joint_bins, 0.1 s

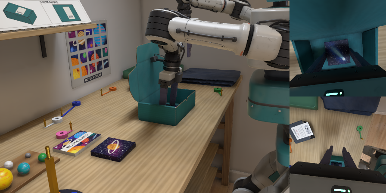R joints 112 50 -94 95 -75 101 -42, 467 -269 1003, 0 0 -100, -100 3 0, 40. L joints 100 9 -110 92 -86 71 -100, 453 -10 820, 11 0 -99, -3 -100 0, 95. Torso joints 294. Base. Camera 65 983 1216, 42 -85 -31, -90 -43 -4

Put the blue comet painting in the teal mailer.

128 128 128 128 128 128 128 80 128 128 128 128 128 128 128 237 128 128 128 128
